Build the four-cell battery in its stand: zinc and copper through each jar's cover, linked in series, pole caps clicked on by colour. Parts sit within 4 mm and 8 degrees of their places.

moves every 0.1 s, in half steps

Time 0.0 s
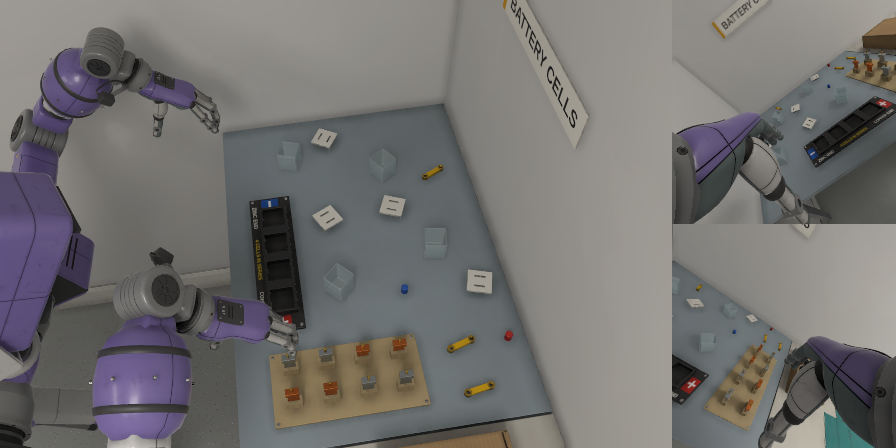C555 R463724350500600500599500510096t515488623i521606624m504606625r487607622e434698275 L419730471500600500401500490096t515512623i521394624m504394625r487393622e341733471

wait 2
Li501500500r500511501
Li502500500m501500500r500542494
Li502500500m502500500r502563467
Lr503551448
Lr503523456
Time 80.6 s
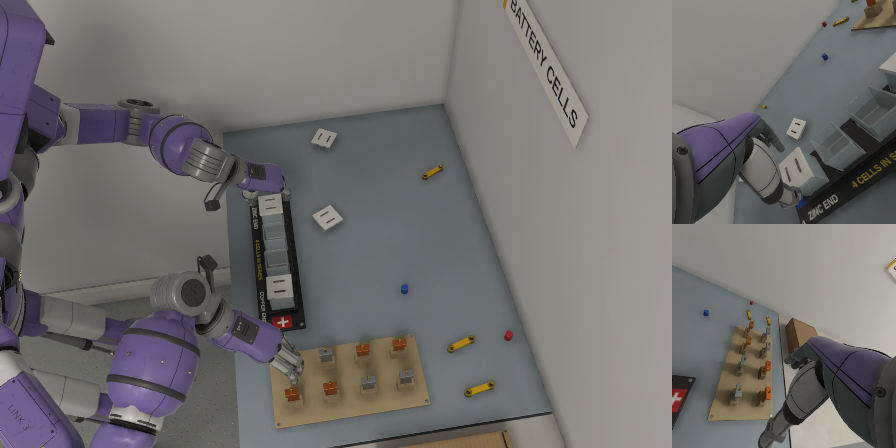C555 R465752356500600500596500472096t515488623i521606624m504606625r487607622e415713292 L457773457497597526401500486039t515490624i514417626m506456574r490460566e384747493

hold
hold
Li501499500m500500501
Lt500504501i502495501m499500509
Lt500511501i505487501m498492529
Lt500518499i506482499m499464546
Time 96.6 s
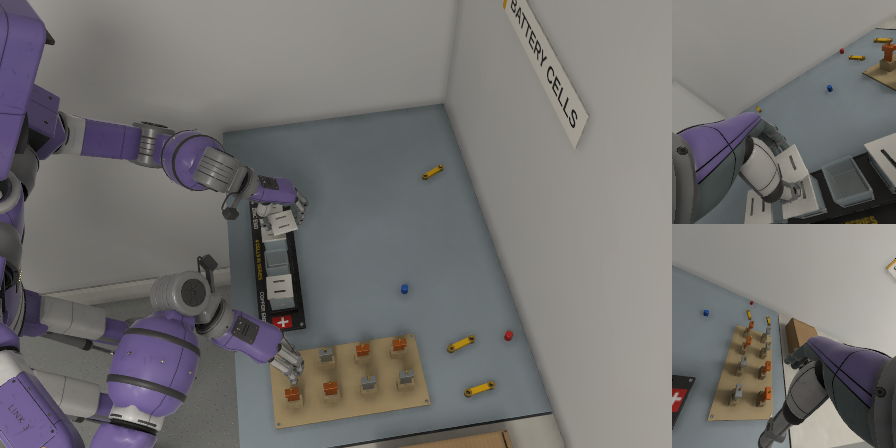C555 R465752356500600500596500472096t515488623i521606624m504606625r487607622e415713292 L466769437500600500404500471047t515486624i524424626m506424625r490458556e393752479

L480496416500524500500
L484504438499518502500
L490516461499512502500
L496524482
L498524495
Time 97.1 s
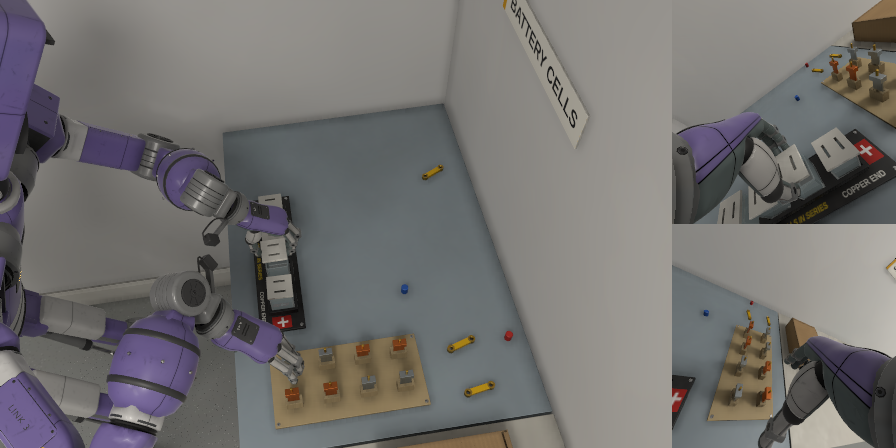C555 R465752356500600500596500472096t515488623i521606624m504606625r487607622e415713292 L462771423500600500401500485047t515486624i524424626m506424625r490458556e395754473

L500516500
L500506500
hold
hold
L502502501
L503506499
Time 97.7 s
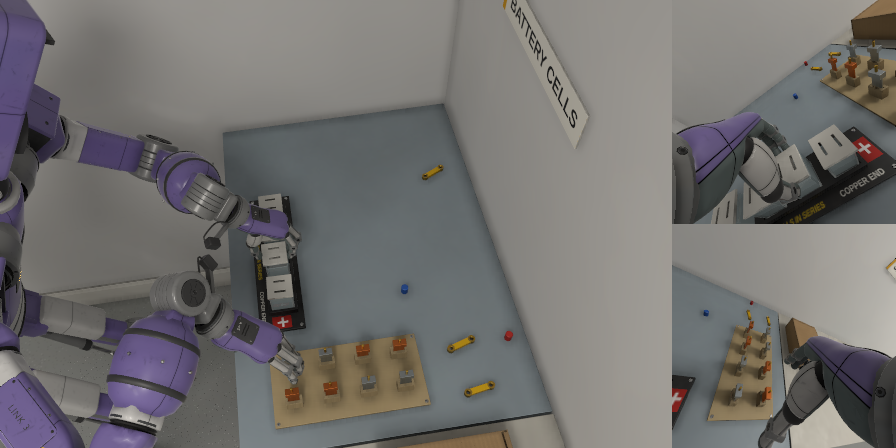C555 R465752356500600500596500472096t515488623i521606624m504606625r487607622e415713292 L462773423500600500401500485047t515486624i524424626m506424625r490458556e394755473

L504510500
L503510499
L500508500
L500508500
L500508500
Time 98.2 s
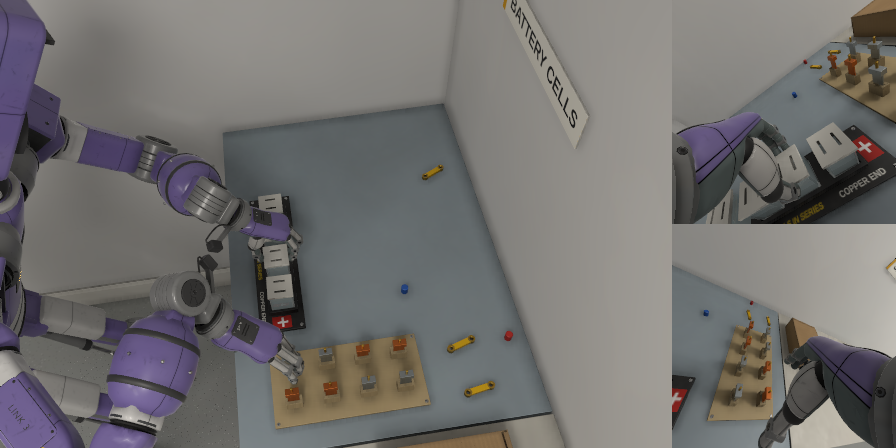C555 R465752356500600500596500472096t515488623i521606624m504606625r487607622e415713292 L463776423500600500401500485047t515486624i524424626m506424625r490458556e394755473

L500506500e500496504
L500506500
L500506500
L500508500
L500504500
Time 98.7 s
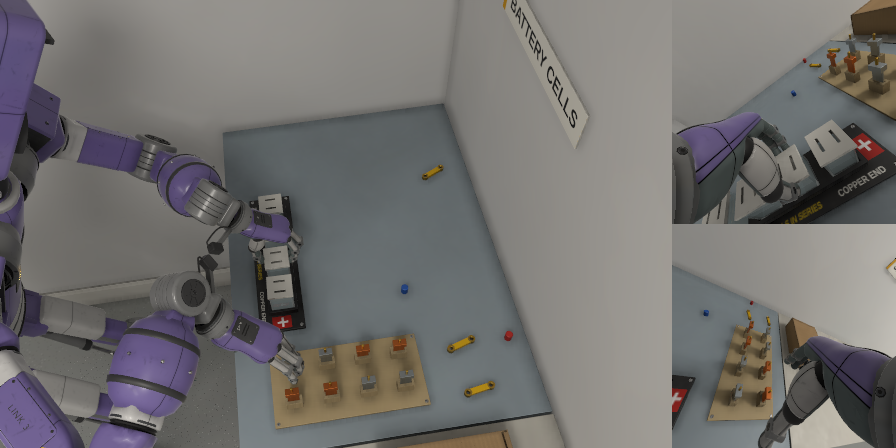C555 R465752356500600500596500472096t515488623i521606624m504606625r487607622e415713292 L463777423500600500401500485047t515486624i524424626m506424625r490458556e393755474

hold
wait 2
Ri499500500m500490500r500497501
Ri497500500m500466493r500476499
Ri495500500m501445471r501442481
Ri495500500m502451457r502440455
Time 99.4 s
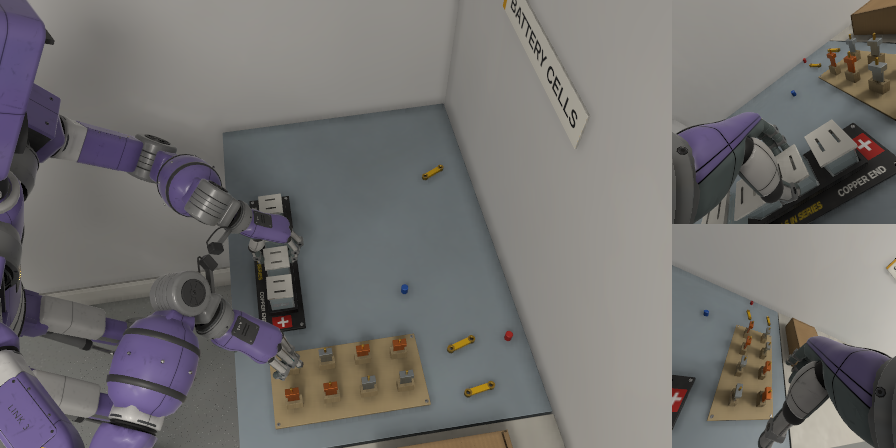C555 R465752356500600500596500472079t515488623i517605624m505559608r487562613e415713292 L463777423500600500401500485047t515485624i524424626m506423625r490458556e393755474

Rm502474462r503463450
Rm501492480
Rm500498493r501499486
Rm500500495r500500494
Rm500500496
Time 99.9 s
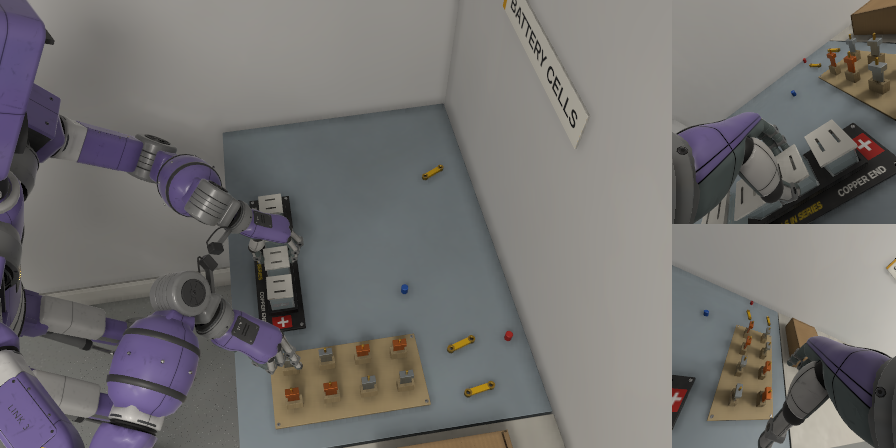C555 R465752356500600500596500472072t515488623i515605624m506543577r490540568e415713292 L463777423500600500401500485047t515485624i524424626m506423625r490458556e393755474

hold
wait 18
R502496501500498500500t500501500i500496501 Lt501485498m500508498r500499500
R503494504500494500500t500506502i500488502 Lt500493499i499504499m500504499
R507502508500488500500t500512501i500483501 Lt500501500i500499500m500499500r500501500
R511514514500482500500t500515501i500486501 Lr500501500
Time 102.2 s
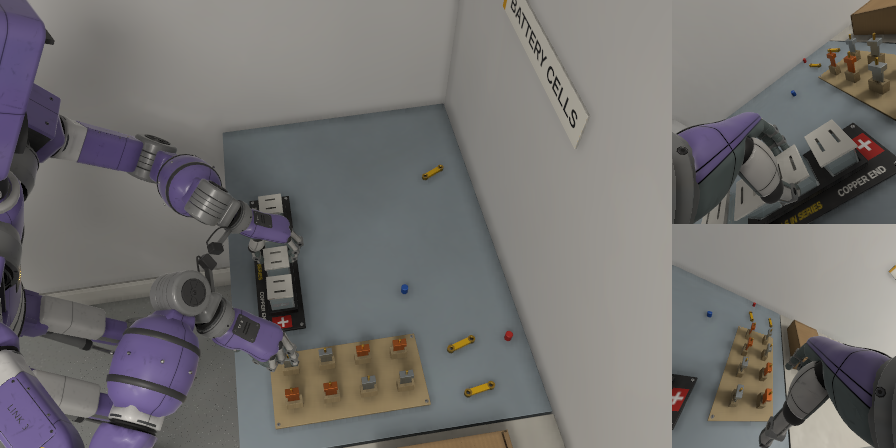C555 R465752356500600500597500475060t515494625i515594626m506543575r490540566e415713292 L463777423500600500401500485049t515487624i524423625m506423625r490457556e393755474

R513528522500474500500i500489500 Lt500501500i500498500m500498500
R515536528500468500500t500510500i500488500 L500498500t500501500i500498500m500498500
R517544529500464500500t500512500i500489500 L500480500t500503500i500496500m500496500
R519548530501464498500t500511500i500495500 L502458501t500504500i500495500m500495500r500501504
R516554526501470498500t500510500i500495500 L504436509500502500500t500502500r500501505
